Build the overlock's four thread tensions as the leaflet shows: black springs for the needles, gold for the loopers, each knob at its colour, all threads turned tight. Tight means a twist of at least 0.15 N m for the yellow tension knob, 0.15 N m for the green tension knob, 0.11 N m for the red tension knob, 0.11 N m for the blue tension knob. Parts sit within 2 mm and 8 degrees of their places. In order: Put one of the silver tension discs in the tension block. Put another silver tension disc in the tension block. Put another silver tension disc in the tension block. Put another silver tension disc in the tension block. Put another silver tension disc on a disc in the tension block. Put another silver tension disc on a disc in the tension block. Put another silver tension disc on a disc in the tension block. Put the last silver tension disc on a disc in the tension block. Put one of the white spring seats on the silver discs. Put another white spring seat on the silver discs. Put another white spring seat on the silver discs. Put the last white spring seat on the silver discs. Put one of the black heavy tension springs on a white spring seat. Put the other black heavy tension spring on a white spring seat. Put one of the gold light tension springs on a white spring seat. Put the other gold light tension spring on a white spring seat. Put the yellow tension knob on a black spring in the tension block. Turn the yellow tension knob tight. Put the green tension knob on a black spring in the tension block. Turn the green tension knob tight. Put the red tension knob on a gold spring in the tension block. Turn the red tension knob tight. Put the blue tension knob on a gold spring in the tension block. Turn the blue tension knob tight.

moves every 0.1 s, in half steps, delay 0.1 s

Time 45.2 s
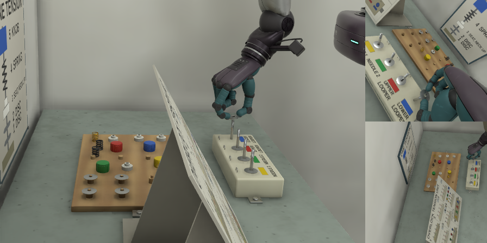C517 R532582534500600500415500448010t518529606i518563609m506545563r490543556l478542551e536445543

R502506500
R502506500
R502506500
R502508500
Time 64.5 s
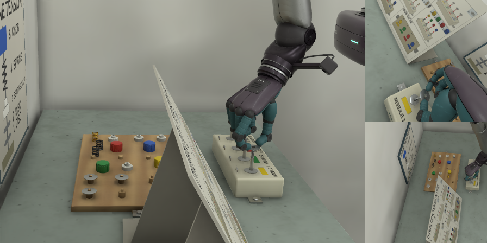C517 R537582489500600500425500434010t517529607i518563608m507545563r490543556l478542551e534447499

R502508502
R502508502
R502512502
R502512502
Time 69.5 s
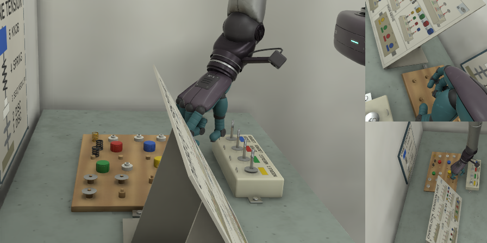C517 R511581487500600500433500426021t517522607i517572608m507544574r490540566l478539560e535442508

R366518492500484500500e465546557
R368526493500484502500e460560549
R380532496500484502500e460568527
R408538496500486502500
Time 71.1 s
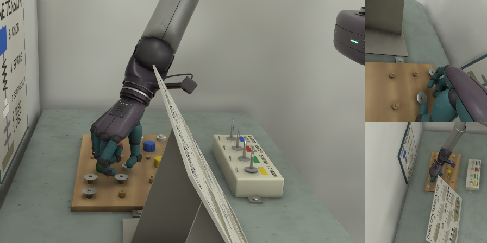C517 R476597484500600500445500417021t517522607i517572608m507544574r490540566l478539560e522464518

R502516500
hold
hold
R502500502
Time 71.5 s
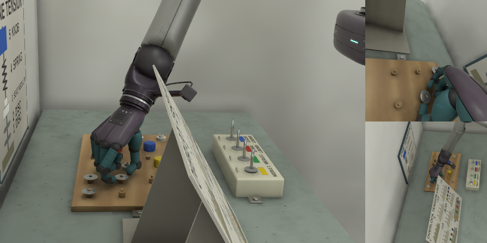C517 R476599484500600500445500417021t517522607i517572608m507544574r490540566l478539560e521466519

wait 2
Rt501505500i501495500
hold
R502498502i500495500
Rt500502500i501495500
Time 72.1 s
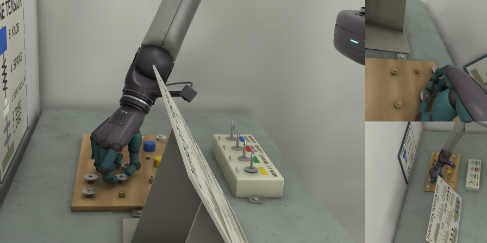C517 R476599484500600500445500417014t518526607i517568608m507544574r490540566l478539560e521466519

Ri501495500
Rt500502500i501495500
Rt500499499i500499499
Rt500502498i500497498m500500498r500500498l501501498
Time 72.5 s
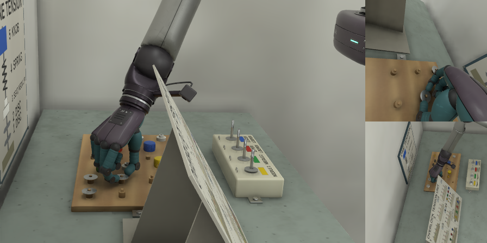C517 R476599484500600500445500417011t517527607i518563608m507544574r490540566l478539560e521466519

R502498502m500500497r500500497
R502490502t500504499i500496499m500500497l501500497
R502480502t500503500i501496499m500500497r500500497l500500498
R502464500t500501500i501497499m500500497r500500497l500500498
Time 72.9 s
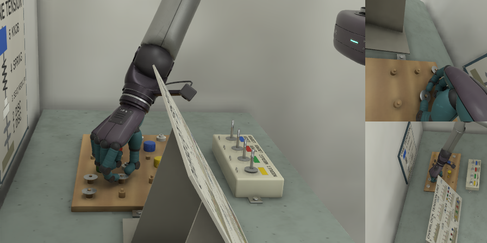C517 R476598484500600500445500417010t518528606i518564608m507544570r490540563l479539557e522465519

R504452500l500501498
R518442506t499501499r500501498
R537440513
R566444524
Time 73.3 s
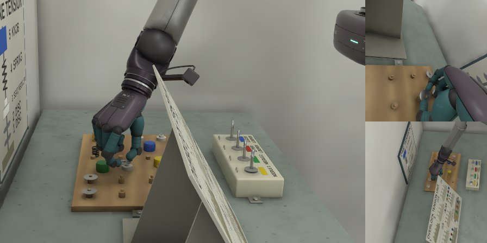C517 R478589485500600500445500417010t518528607i518563608m507544568r490541560l479540555e525456519

R590452530
R605464535
R611474536
R613482536i500496498
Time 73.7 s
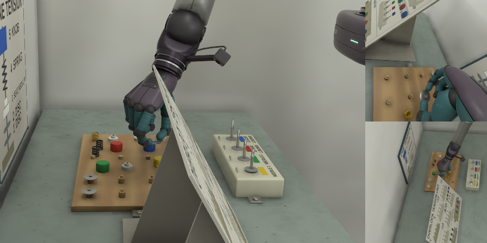C517 R495581491499600500445500417010t518528607i518563608m507544568r490541560l479540555e532446524

R615486536t500502498m500500499l500500499
R615490536t500503498m500501498r499501498
R615494536i501496498m500500497l500501498
R615498536i501495498m500500497r500501498
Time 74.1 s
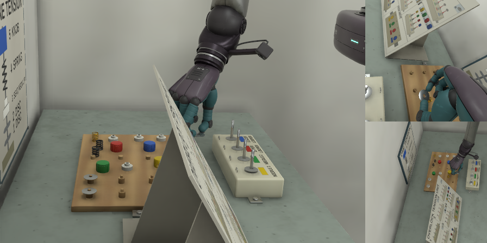C517 R513579496499600500445499417010t518529606i518563608m507544567r490542559l479541554e535441525

R611502536m500501497r500501498l500501498
R596506530t499501499i500496499m500501499
R572510524t499500499i500497499m500500501r500500501l500499501
R543512514m500499503r500499502
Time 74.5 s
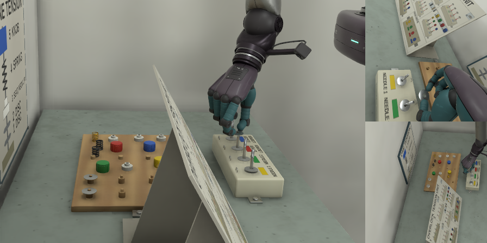C517 R533580503499600500445499417010t517529606i518563608m507545564r490543557l478541552e535442527

R520510506m500499503r500499502l501499502
R506506501r500499502
hold
hold
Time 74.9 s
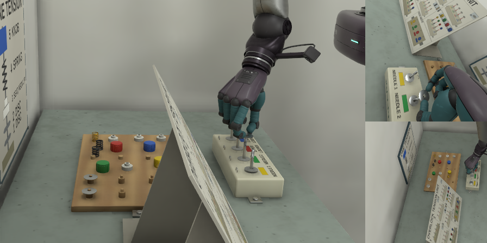C517 R535582503500600500445500417010t517528606i518563608m507544567r490541560l479540554e533444528

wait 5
R500500502
R500502502
R498504502
R500506502
R500506502
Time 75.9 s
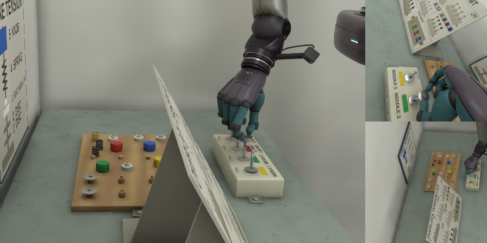C517 R534582504500600500445500417010t517528606i518563608m507544567r490541560l479540554e533444528

R502506500
R502508500
R502510500
R502512502
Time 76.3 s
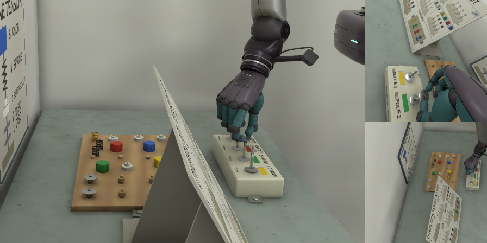C517 R534584504500600500445500416010t517528606i518563608m507544567r490541560l479540554e532446528

R502512502
R502512500
R500512500
R500512500
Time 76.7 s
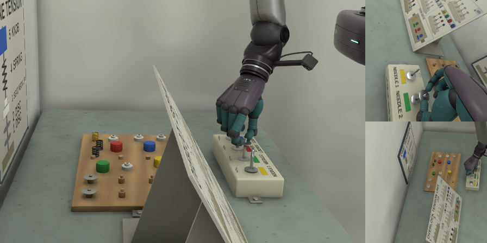C517 R534586504500600500445500417010t517528606i518563608m507544567r490541560l479540554e530449528

R502508500
hold
R504500500
R504502502t500502500
